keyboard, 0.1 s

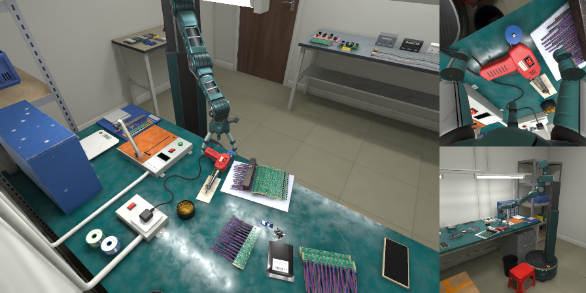R -1 726 824, -1 99 -14, 1 -14 -99, 148, tips 0 -84 153, 73 42 153, -73 42 152. Base. Camera 1560, 0 66 75, 100 0 0

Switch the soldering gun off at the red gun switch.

> d1 s2
